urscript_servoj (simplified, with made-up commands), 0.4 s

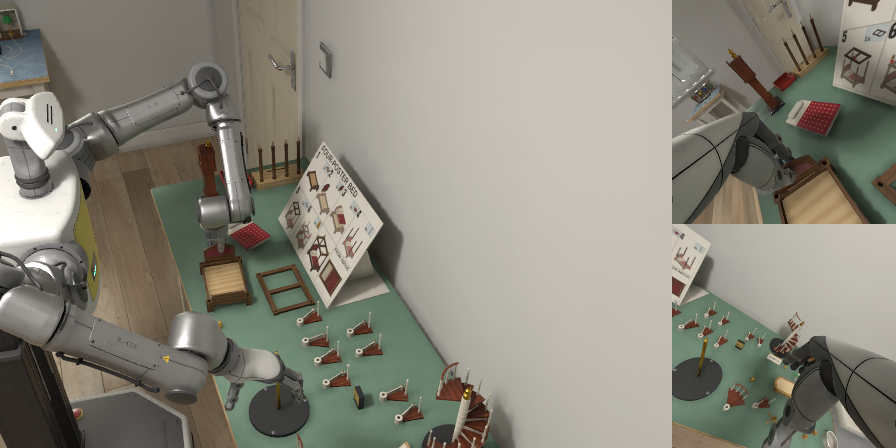R joints 14 141 -47 123 -34 13 159, 438 -476 310, 0 0 -100, 100 0 0, 104, tips 9 -10 133, 25 112 135, 7 113 135, -11 113 131. L joints 98 44 -118 117 -95 84 0, 431 222 91, 0 -1 -100, 0 -100 1, 3, tips 17 -39 135, 26 -57 136, 6 -58 134, -11 -57 132. Torso joints 692. Base. Camera 346 -1270 1376, 21 75 -63, 97 -25 3
right: servoj([0.2497, 2.4553, -0.8188, 2.1466, -0.6020, 0.2280, 2.7811])
right: rq_move(0)
right: set_thumb([0.009, -0.010, 0.133])
right: set_index([0.025, 0.112, 0.135])
right: set_middle([0.007, 0.113, 0.135])
right: set_ring([-0.011, 0.113, 0.131])
left: servoj([1.7164, 0.7615, -2.0644, 2.0439, -1.6541, 1.4616, -0.0057])
left: rq_move(248)
left: set_thumb([0.017, -0.039, 0.135])
left: set_index([0.026, -0.057, 0.136])
left: set_middle([0.006, -0.058, 0.134])
left: set_ring([-0.011, -0.057, 0.132])
set_torso([0.692])
set_base([0.000, 0.000, 0.0000])

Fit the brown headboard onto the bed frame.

left: servoj([1.7152, 0.7602, -2.0646, 2.0430, -1.6551, 1.4608, -0.0049])
left: rq_move(227)
left: set_thumb([0.016, -0.034, 0.134])
left: set_index([0.025, -0.065, 0.136])
left: set_middle([0.006, -0.065, 0.134])
left: set_ring([-0.011, -0.064, 0.132])
set_base([0.000, 0.000, -0.0003])
